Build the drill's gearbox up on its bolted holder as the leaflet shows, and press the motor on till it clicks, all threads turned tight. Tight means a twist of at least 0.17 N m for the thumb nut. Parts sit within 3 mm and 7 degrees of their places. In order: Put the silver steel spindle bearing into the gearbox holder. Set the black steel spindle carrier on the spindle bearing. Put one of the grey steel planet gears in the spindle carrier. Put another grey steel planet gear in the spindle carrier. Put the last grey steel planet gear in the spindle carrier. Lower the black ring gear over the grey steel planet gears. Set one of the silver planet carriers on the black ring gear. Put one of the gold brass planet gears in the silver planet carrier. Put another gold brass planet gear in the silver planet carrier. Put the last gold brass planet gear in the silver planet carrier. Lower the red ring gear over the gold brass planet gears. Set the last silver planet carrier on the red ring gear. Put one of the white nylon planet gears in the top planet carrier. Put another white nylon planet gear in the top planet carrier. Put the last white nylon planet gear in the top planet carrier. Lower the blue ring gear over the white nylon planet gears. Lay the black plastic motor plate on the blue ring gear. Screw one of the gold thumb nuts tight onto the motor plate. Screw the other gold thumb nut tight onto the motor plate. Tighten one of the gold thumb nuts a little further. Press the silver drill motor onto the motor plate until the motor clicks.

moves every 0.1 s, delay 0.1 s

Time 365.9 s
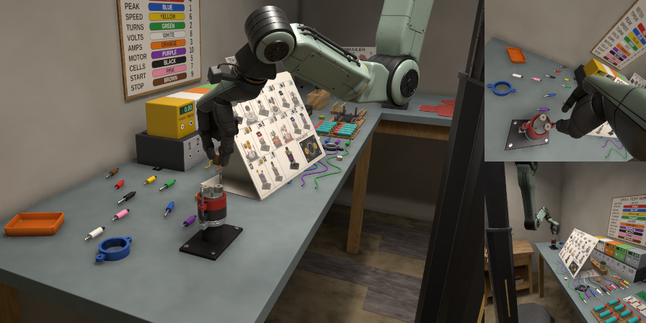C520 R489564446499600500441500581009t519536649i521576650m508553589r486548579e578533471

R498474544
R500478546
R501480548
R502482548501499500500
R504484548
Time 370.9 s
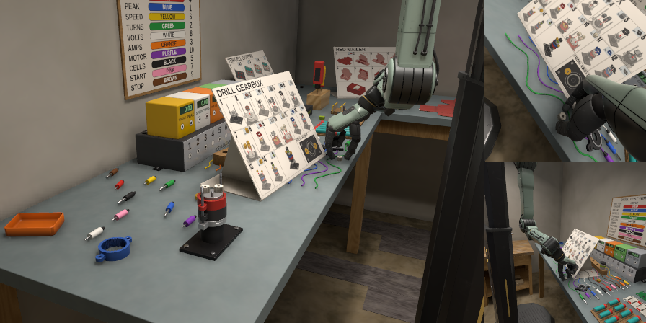C520 R580606564501600508400500508013t519533648i521579650m508553590r486548580e593535479

Rt501501500i500499500
Rt500504500i500496500
hold
Ri500496500
Rt500503500i500496500
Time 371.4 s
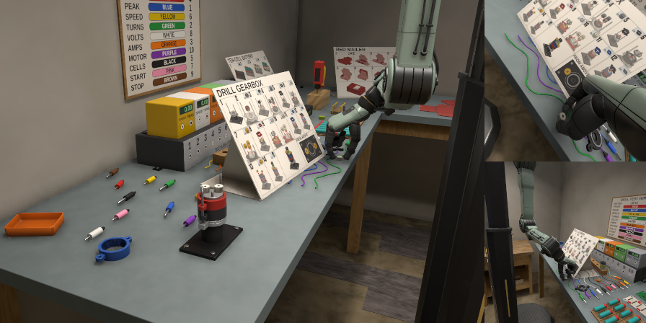C520 R580606564501600508400500508009t519537648i521576650m508553590r486548580e593535479

Ri500496500
Rt500503500i500495500
Rt500503500i501495500
Ri501495500
Rt500499500i500498499
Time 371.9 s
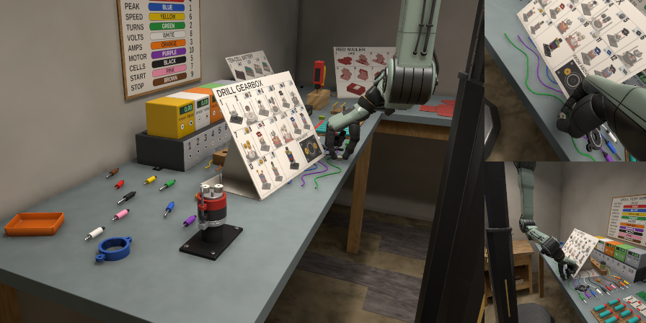C520 R580606564501600508400500508004t519539648i521572650m508553590r486548580e593535479

Rt501502499i501496498m500500498r500500497
Rm500499496r500500496
Rt501505499
R500495500i500497500m500500496r500500497
R500491500m500500497r500501497
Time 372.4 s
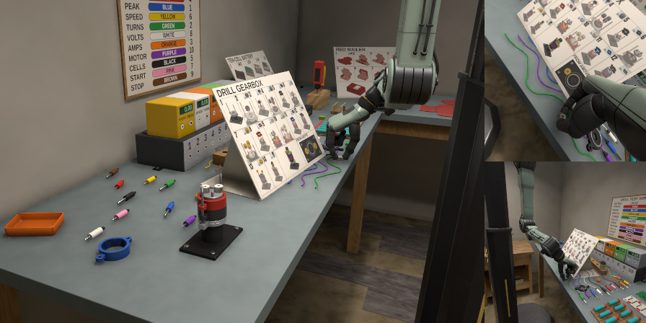C520 R580606564501600508400500508003t519539648i522570649m508552586r486549577e593535479

R500488500m500501497
R499486499
R497480499
R494472499
R487463498
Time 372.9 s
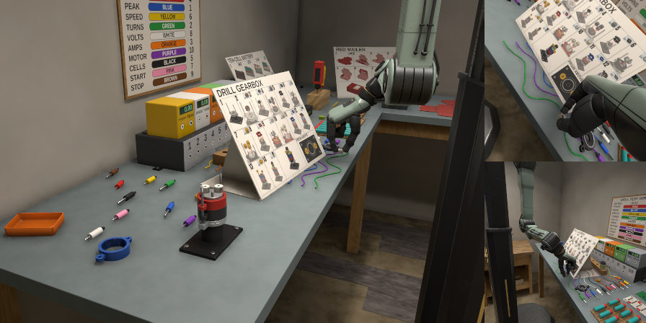C520 R580598564501600509400500508003t520540648i521571650m508553583r486550574e592535478

R480459496
R472459494
R467460492
R464464490
R461467488500499501500
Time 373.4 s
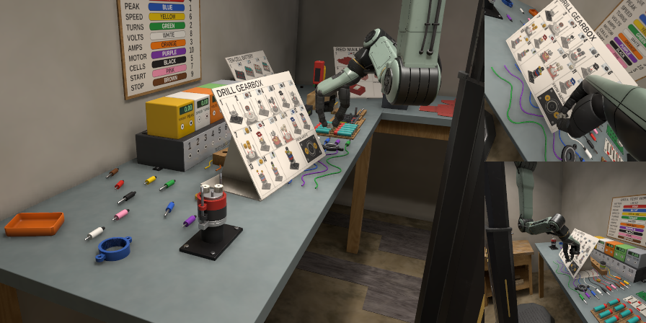C520 R568576561501600509400501508003t520540648i521571650m508553583r486550574e593534474

R459470487
R458472485
R457474483
R457475482
R457476480
